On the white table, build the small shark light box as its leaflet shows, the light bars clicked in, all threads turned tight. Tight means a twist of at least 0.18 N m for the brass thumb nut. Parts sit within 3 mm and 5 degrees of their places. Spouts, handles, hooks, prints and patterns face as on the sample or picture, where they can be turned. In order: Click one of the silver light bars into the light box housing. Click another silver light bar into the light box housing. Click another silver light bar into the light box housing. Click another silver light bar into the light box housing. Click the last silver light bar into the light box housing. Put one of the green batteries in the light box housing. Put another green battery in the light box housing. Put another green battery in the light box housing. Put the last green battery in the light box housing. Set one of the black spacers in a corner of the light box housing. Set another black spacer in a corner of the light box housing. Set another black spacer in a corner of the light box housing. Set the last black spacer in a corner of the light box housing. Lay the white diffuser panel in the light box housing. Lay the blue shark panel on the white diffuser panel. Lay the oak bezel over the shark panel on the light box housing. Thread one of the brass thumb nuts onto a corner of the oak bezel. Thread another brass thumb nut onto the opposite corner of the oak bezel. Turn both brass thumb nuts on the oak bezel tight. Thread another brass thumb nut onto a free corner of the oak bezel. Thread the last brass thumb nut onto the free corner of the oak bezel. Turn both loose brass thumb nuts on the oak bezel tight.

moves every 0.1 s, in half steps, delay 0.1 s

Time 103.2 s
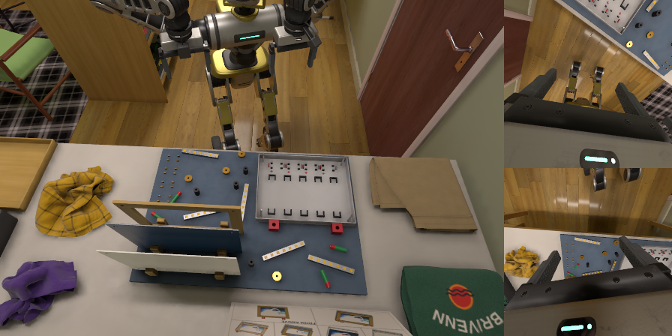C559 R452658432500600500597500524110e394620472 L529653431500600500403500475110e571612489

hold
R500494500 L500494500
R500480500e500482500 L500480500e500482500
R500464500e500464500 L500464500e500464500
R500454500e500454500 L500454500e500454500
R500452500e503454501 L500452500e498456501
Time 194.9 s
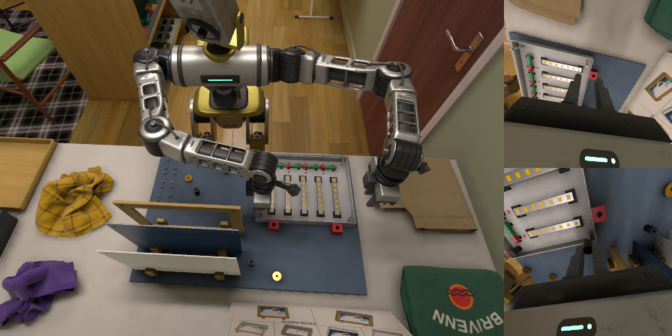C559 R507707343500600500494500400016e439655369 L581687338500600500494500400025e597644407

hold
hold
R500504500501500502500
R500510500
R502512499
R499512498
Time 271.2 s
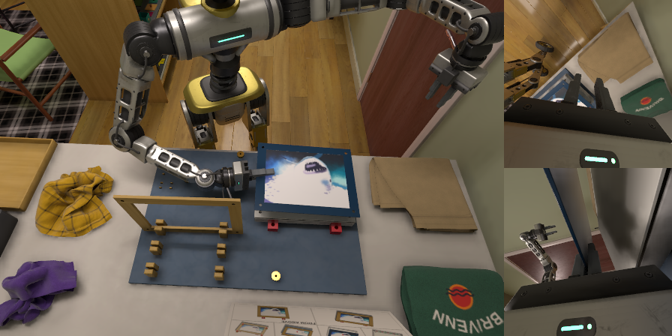C559 R517707371599505515495600500003e400688395 L627653397500600500555500417026e606614464

R501518502
R501516502
R501516502
R500518500
R501516502
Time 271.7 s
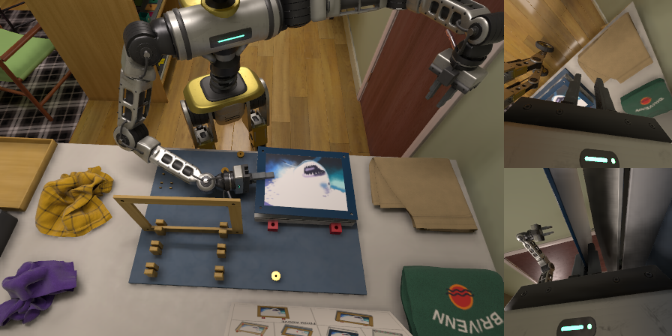C559 R517713371599505515495600500003e403690397 L627653397500600500555500417026e606614464

R501508502
R500498500
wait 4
R501494502
R501492502
hold
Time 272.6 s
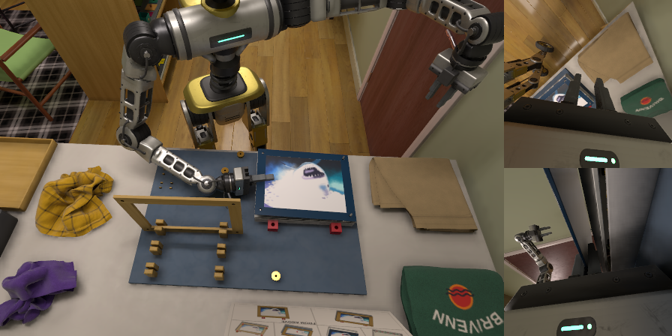C559 R518716371599505515495600500003e404691398 L627653397500600500555500417026e606614464

hold
hold
R500498500500500500510
R500498500500500500506
hold
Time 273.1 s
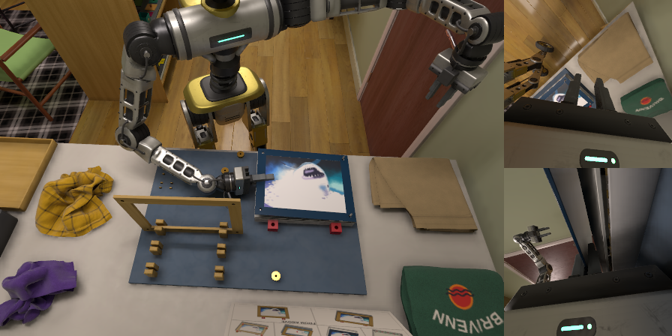C559 R518715371599507515493600500009e404690398 L627653397500600500555500417026e606614464

hold
R494498501
R483498498
R472498496
R465496495
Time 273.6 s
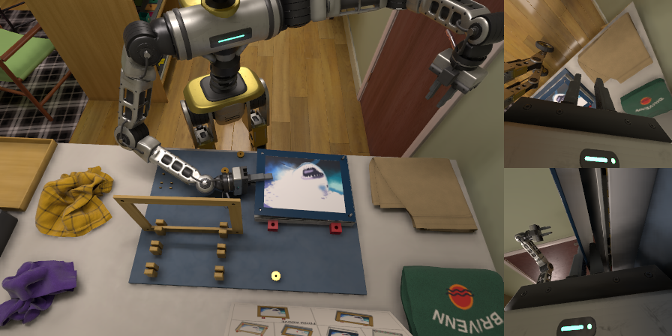C559 R515715371599505515495600500008e402690398 L627653397500600500555500417026e606614464

R466496494500500500508
R476498495
R485500497499502505500
R485500497497502515500
R485500497495500524500
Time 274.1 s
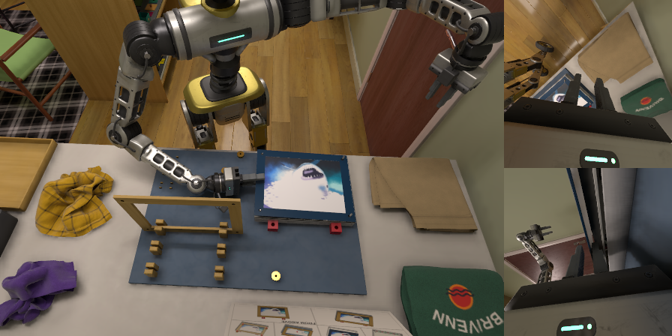C559 R509715370598511514489599499016e396687397 L627653397500600500555500417026e606614464

R485500497494498529500
R485500497496500533500
R485500497496500533500
R487500498496500528500
R489504497496500521500
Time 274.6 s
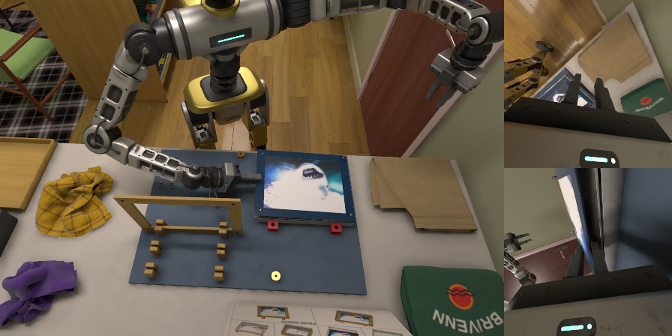C559 R506715370592536514465593495016e389676384 L627653397500600500555500417026e606614464

R489506497498500513500
R490506499500500507500
R490504499
R487502498
R490500499498500501500
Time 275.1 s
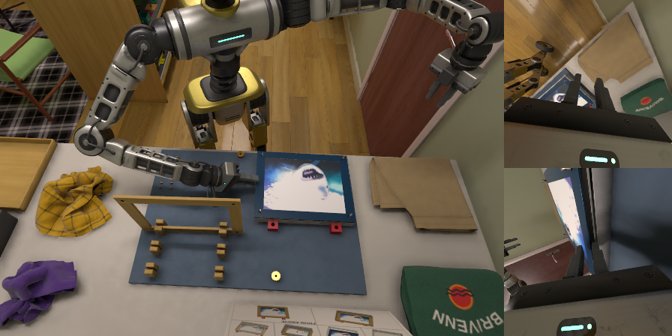C559 R503717369589544513456590494016e388669378 L627653397500600500555500417026e606614464

R494500501
R498500501500500500500
hold
hold
R480494498487496494500
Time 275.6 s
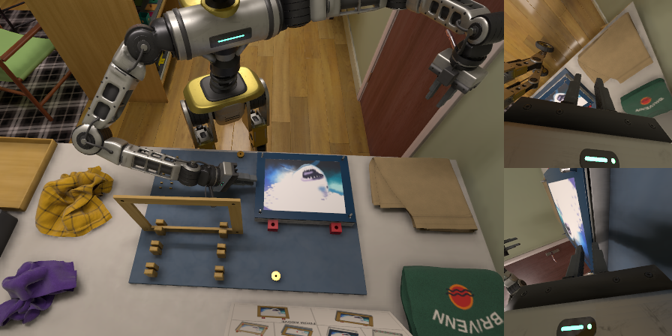C559 R502717369589544513456590494016e387669378 L627653397500600500555500417026e606614464

R457486497471492487500
R433478497457490481500
R422474497447488477500
R415472496442490476500
R414472495442492476500
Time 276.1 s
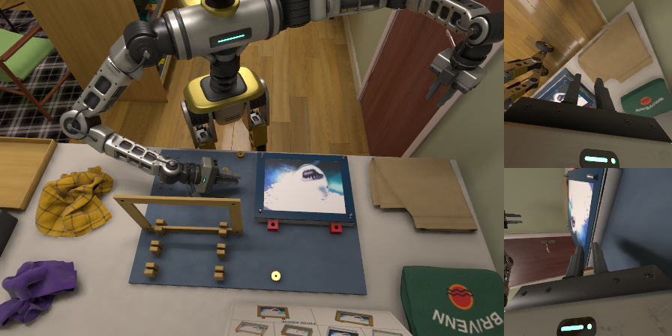C559 R484711368594533506473585456016e373666395 L627653397500600500555500417026e606614464

R415474489441492479500
R415478485441494481504e477498588
R408482482450496485500e479490572
R401484477459496494504e478476550
R400486468465496500500
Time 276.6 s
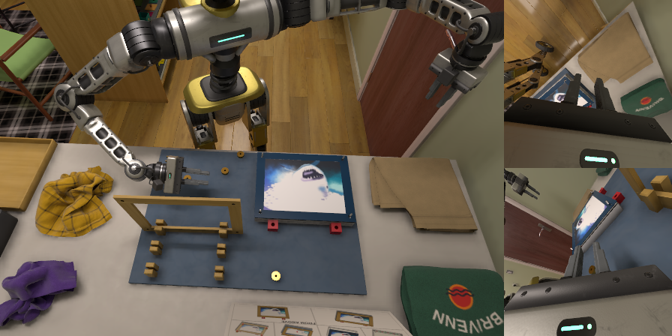C559 R463706365598521499486560421024e366664413 L627653397500600500555500417026e606614464

R400490463470496501503
R399494462470494501500
R400494459470494501504
R400494459470496501500
R400494459470496501504
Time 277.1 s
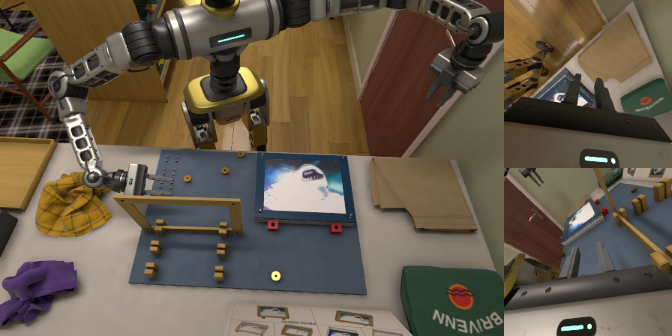C559 R436703355598521497489535407031e362658418 L627653397500600500555500417026e606614464

R400494456469496502500
R405492451470496504500
R420488442471496503500
R438486434475496501500
R464484438481496499500
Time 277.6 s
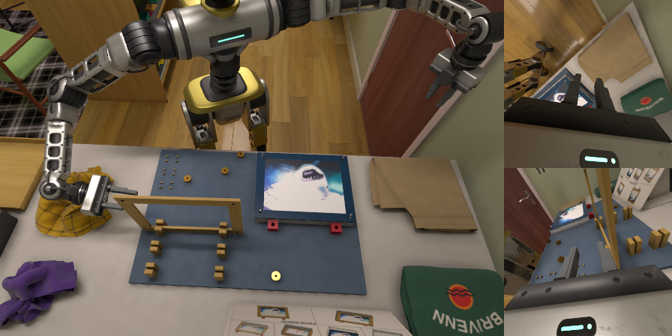C559 R412700342597522494493508401035e363659413 L627653397500600500555500417026e606614464

R486484448488496500503
R499492470
hold
hold
hold
hold
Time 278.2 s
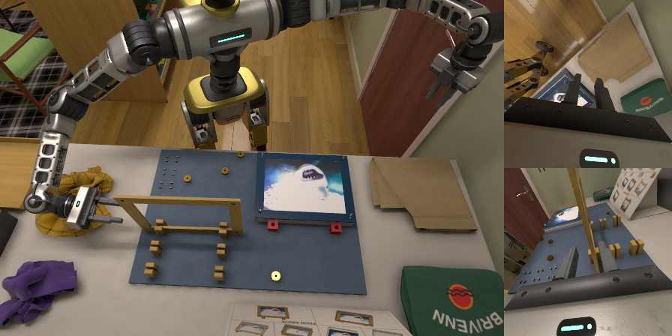C559 R408698333598521495495500400038e366660403 L627653397500600500555500417026e606614464

hold
hold
hold
R500504500
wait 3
R518502499499500498500
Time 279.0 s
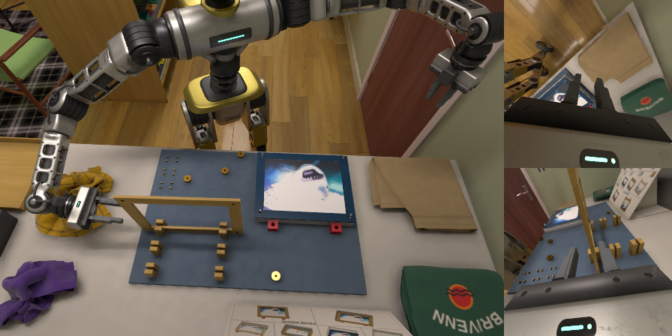C559 R408698333598521495495501400038e366661403 L627653397500600500555500417026e606614464

R536504498
R545506497
R545506497e504506502
R540508497e503504501
R534508499497502499500
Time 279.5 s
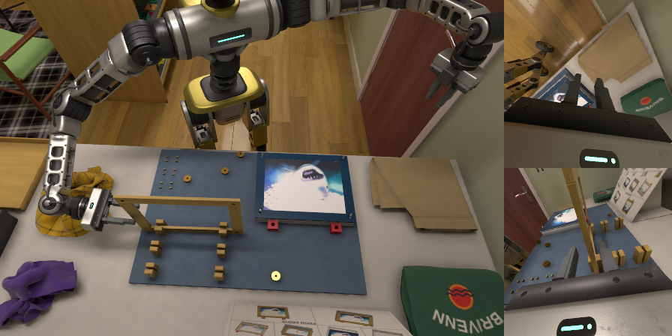C559 R418699333598521495495500400038e367663403 L627653397500600500555500417026e606614464

R521504500
R505502501500500500500
R500500500
R499500498500500500462
hold
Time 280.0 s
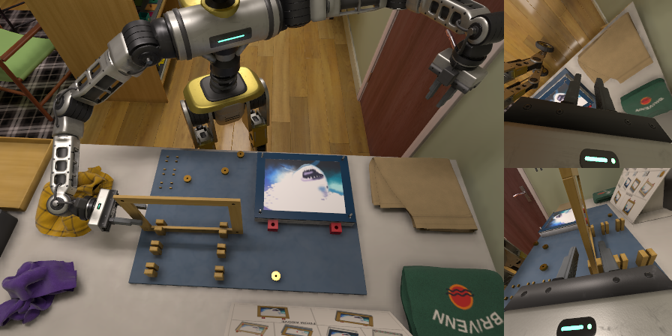C559 R422700333598520494494500400038e368664403 L627653397500600500555500417026e606614464

hold
hold
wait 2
R500496500
R501480502
R501460502
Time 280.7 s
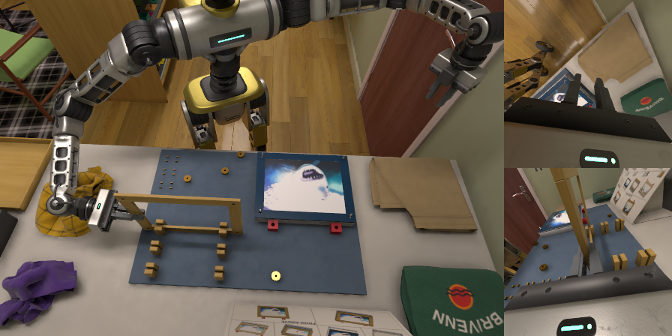C559 R422700332598521494494499400007e368664403 L627653397500600500555500417026e606614464

R500452500
R500456500
R500472500
hold
hold
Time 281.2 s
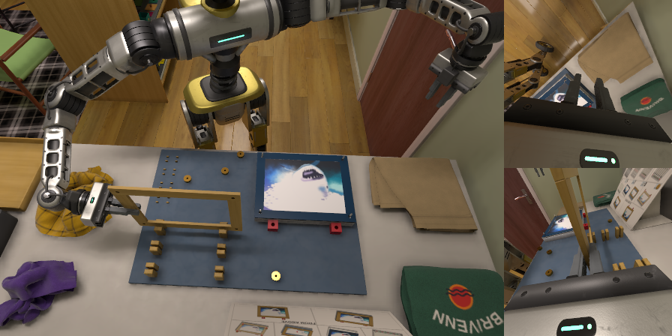C559 R422690332598521494494499400007e364658405 L627653397500600500555500417026e606614464

hold
R500476500
R501452502501500497500
R505438504
R515438510506500499500
R545454522521500497500
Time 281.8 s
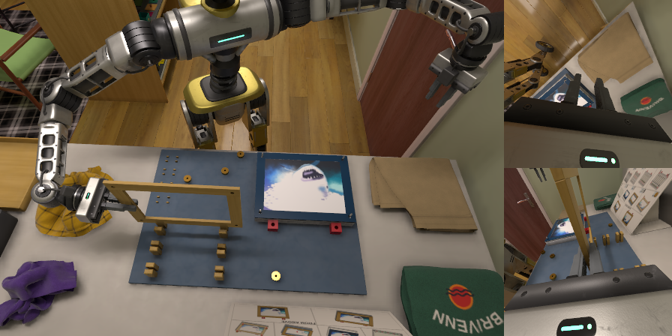C559 R422681333598521494494500400007e361654407 L627653397500600500555500417026e606614464

R574476536535500496500e490478503
R585498539541500495500
R584514537545500494500
R586526536548502495500
R592532539551502496500
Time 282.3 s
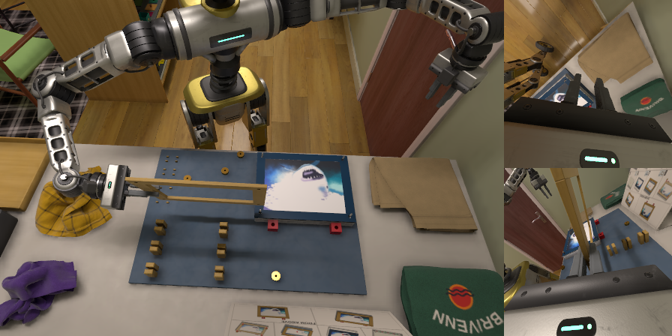C559 R440677341598519500494530405007e360650406 L627653397500600500555500417026e606614464

R596536541551500496500
R598538540551500496500
R600540541551500496500
R600540541551500496500
R598538540550498499500
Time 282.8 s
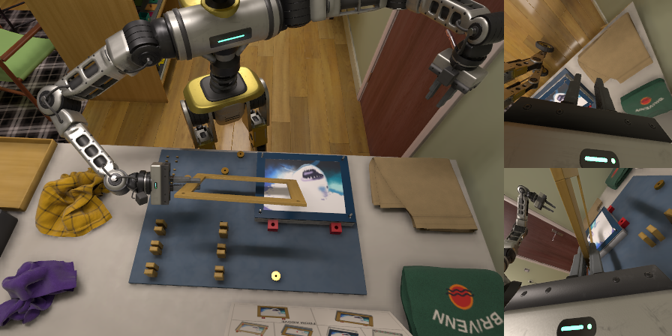C559 R466687351599515507494571430007e365656398 L627653397500600500555500417026e606614464

R595536540550498499500
R592536539546500499500
R591534537543500498500
R591532537540500497500
R589532538538500498500
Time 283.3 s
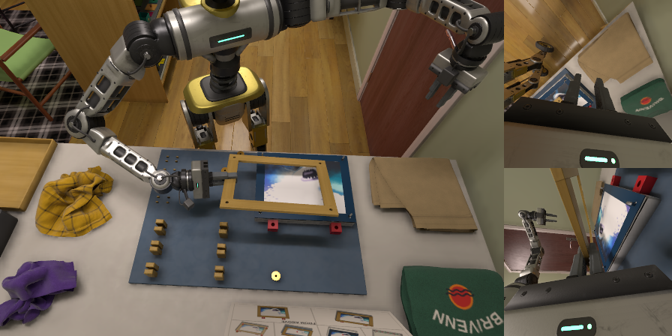C559 R491697362599510513495594467007e378671392 L627653397500600500555500417026e606614464

R584530537538500498500
R574526531534500499500
R551528519522500499500
R525528511511500498500
R509518504
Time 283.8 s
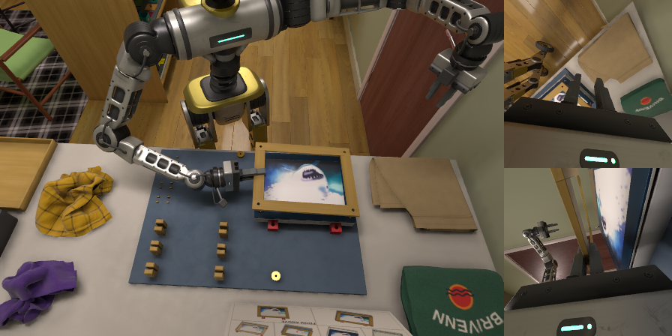C559 R511705370599505515495600498007e393682390 L627653397500600500555500417026e606614464

hold
hold
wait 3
R499496498501500497500
hold
hold
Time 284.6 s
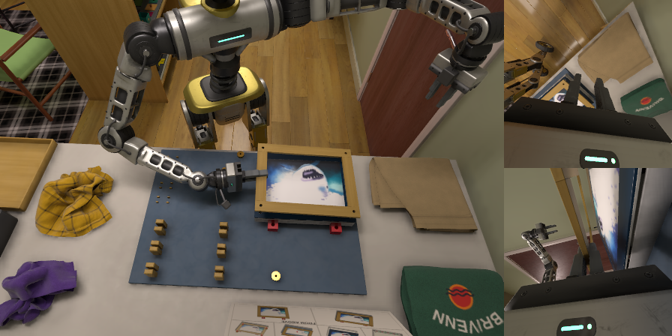C559 R512707370599505515495600500007e395684391 L627653397500600500555500417026e606614464

hold
R499506503
R500512504
R500516504
R501518502500500500500
R500520500
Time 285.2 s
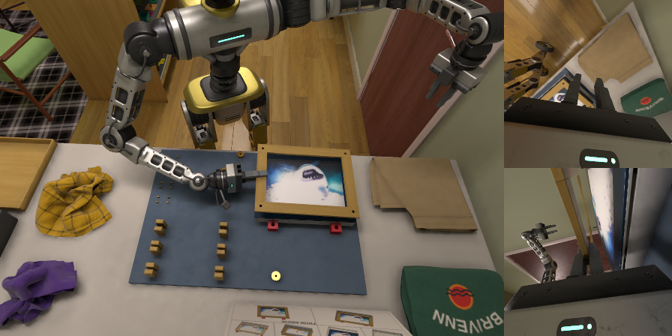C559 R512709371599504515496600500007e396685392 L627653397500600500555500417026e606614464

R500518500
R500520500
R500518500
R500510500
hold
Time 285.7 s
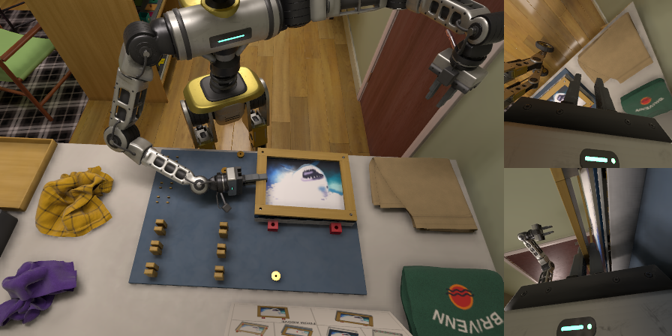C559 R512715371599505515495600500007e398686394 L627653397500600500555500417026e606614464

hold
R500498500500500500510
R500498500500500500506
hold
hold
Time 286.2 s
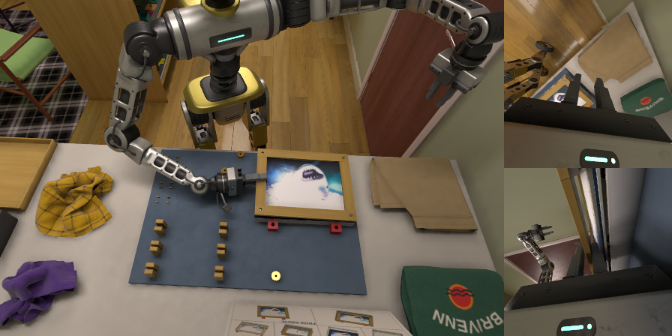C559 R512715371599505515495600500013e398686393 L627653397500600500555500417026e606614464

R495500499
R486500499
R480500498499500505500
R482500497497500518503
R485500497496500528500
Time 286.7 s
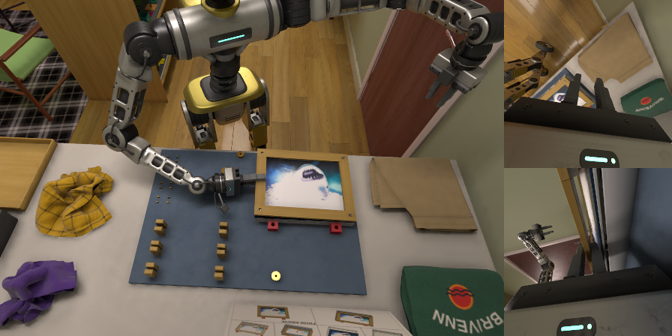C559 R510715370599507515493600500014e396685393 L627653397500600500555500417026e606614464

R485500497495500531500
R485502497495500531500
R486502496496500533500
R487502498496500528500
R489504497496500521500
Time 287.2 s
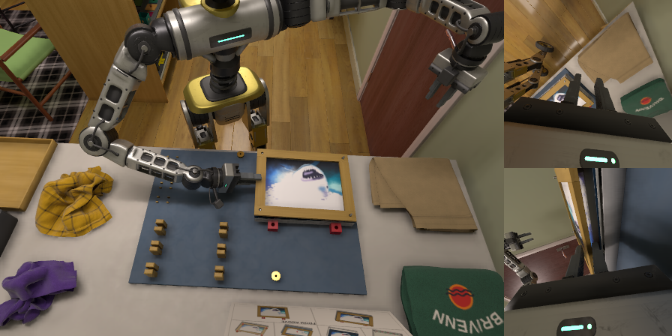C559 R506715370593534514466594496017e389670377 L627653397500600500555500417026e606614464

R490508499499500514500
R490508499501500509500
R487508498
R487502498
R490502499
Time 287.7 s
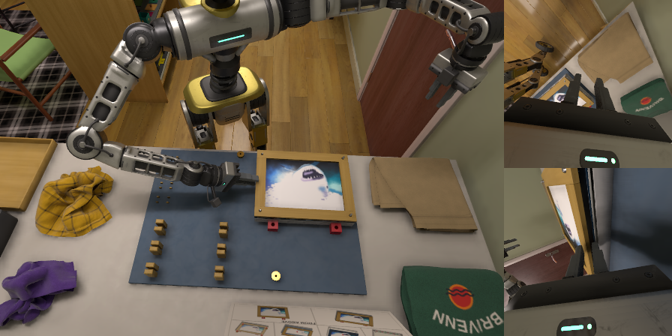C559 R502717369588545513455589494016e389661370 L627653397500600500555500417026e606614464

R496500500
hold
hold
hold
R500504500
R499508503
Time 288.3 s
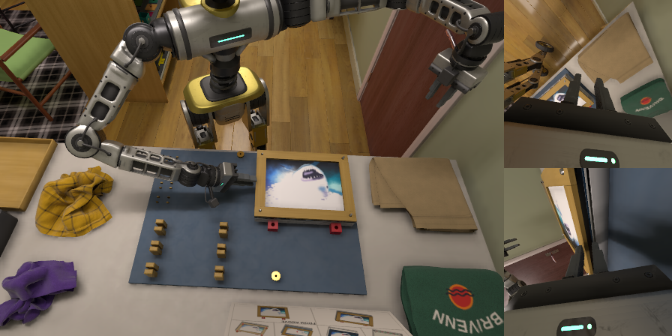C559 R501717369588545513455589494016e388661370 L627653397500600500555500417026e606614464

R500506504
R500504504
R503504505
hold
hold
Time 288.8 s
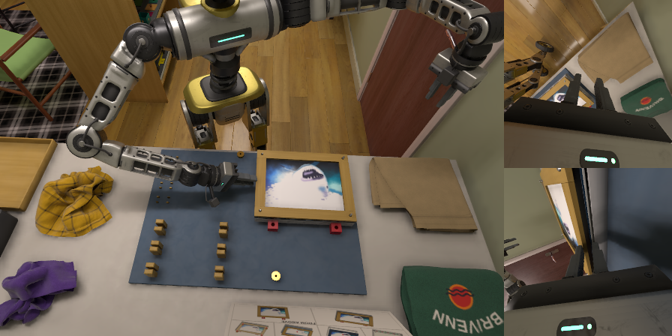C559 R502717370588545513456589494017e388662371 L627653397500600500555500417026e606614464

R499504503
hold
hold
R501504502
hold
R503504501
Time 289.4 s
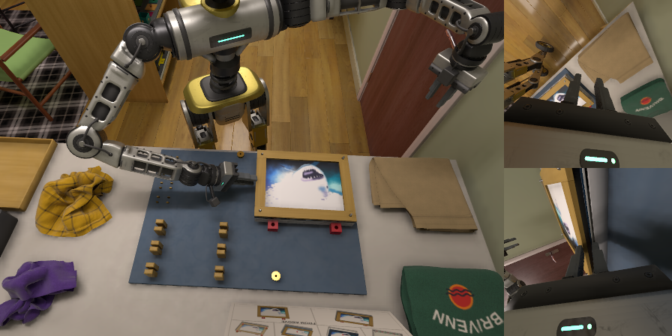C559 R502718370588545513455589494016e389662370 L627653397500600500555500417026e606614464

R503502501
hold
hold
R493474500
R485452497497498502500
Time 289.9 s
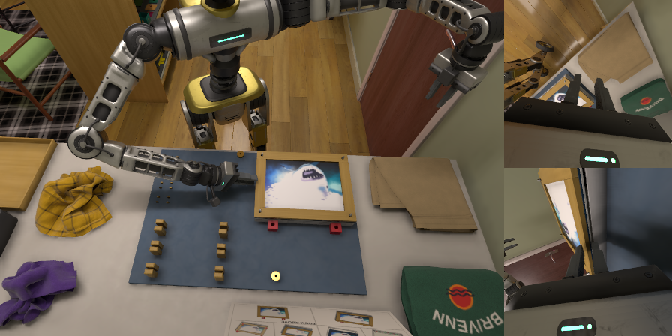C559 R502718370588545513455589494016e389662370 L627653397500600500555500417026e606614464

R471452494482490508500
R459464494467482515500e484418472
R454480492453472523500e484432484
R454496492444462528500
R453508490442456531500
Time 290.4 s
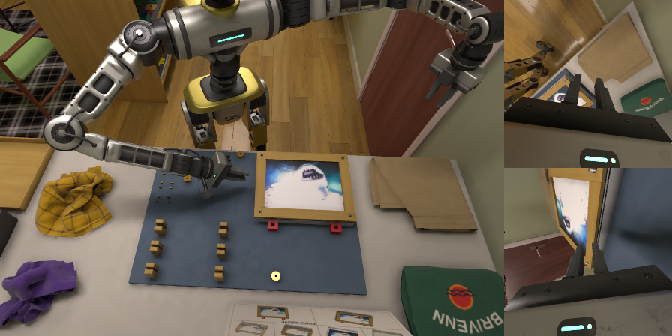C559 R493708369579560512448577463016e384642364 L627653397500600500555500417026e606614464

R452514493445452532500
R457514502447448533500
R462514510452444533505
R469512518457442534500e532484475
R476512526462440534506e545484467
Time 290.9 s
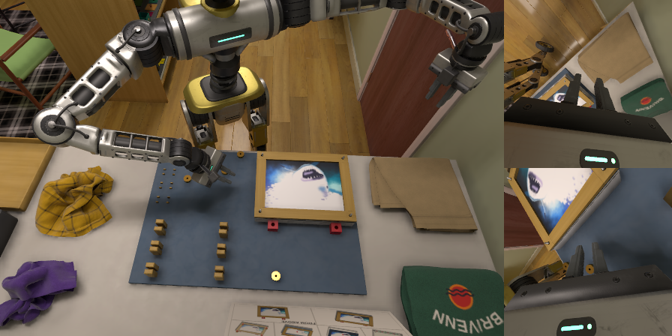C559 R481712369552585508463531413021e387637361 L627653397500600500555500417026e606614464

R482510533466436536500e562486459
R485510539470434536505e575490458
R489510541475434537500e593490457
R491512540480434537504e602490461
R492514535487440533500e600492472
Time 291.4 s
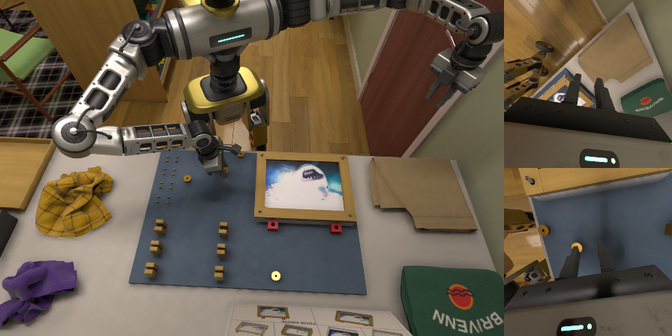C559 R477714379517598502517499401036e408634350 L627653397500600500555500417026e606614464

R493518527492452530500
R495526524497472518500
R498532517
R501524509
hold
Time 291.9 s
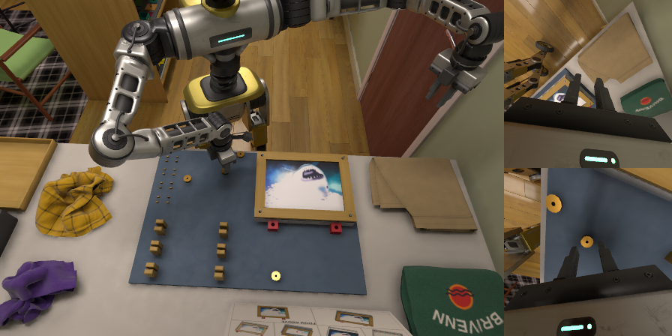C559 R476720385499600500545500411036e421636348 L627653397500600500555500417026e606614464

hold
hold
R500516500
R499532498
R497534499
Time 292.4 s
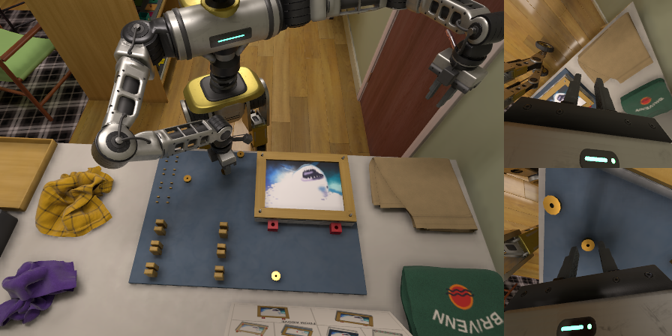C559 R476724385500600500545500411036e422638348 L627653397500600500555500417026e606614464

R500528500
R500518500
R500510500499498498464
hold
R500500500500500500500
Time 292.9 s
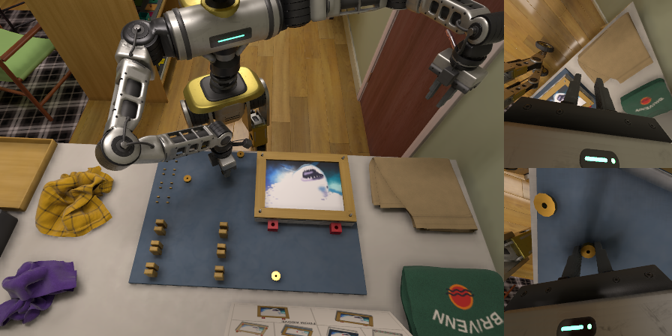C559 R476729385500600500546500411025e422642349 L627653397500600500555500417026e606614464

hold
R500496500
R500474500
R501450497
R507428489e492450491
R516416479500492500500e497436490
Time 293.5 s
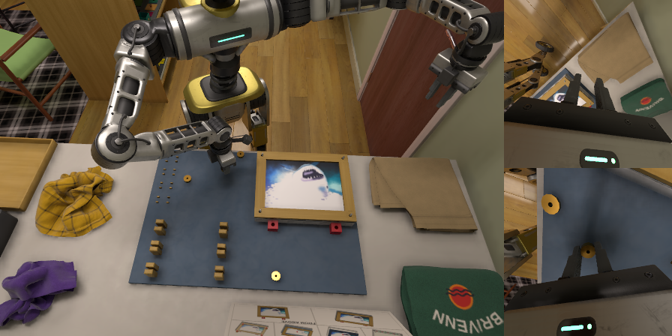C559 R476719384500600500545499411025e421636348 L627653397500600500555500417026e606614464

R521432472500464500500e503440494
R526458464501436502500e511452496
R532474456500422500500e517460497
R538482450500418500500
R539488445500418500500
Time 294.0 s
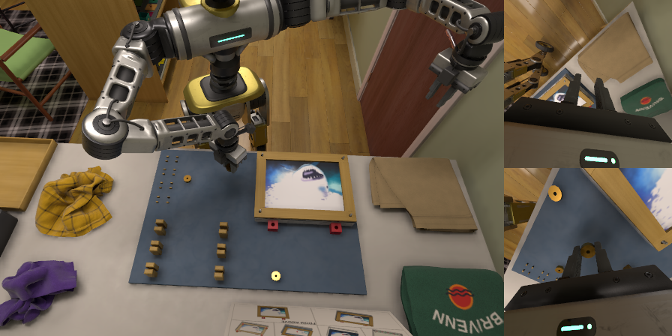C559 R483708375500600500581500441025e422625347 L627653397500600500555500417026e606613464

R541488444500418500500
R540488442499416498500
R541488444499416498500
R543488443500418500500
R541488444498418501500
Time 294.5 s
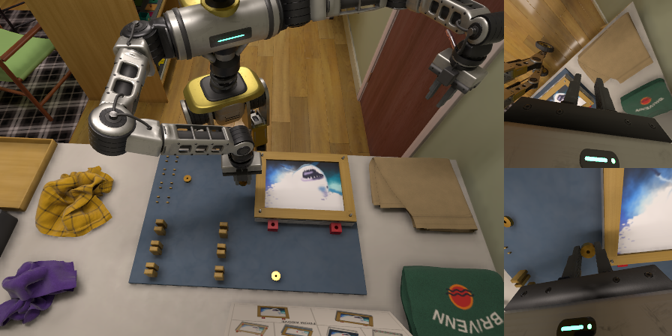C559 R494705360501600500599499514025e428621347 L627653397500600500555500417026e606613464

R538490446498418501500
R537490448499418498500
R532494456499422498500
R527500466500430500500
R519510473500456500500
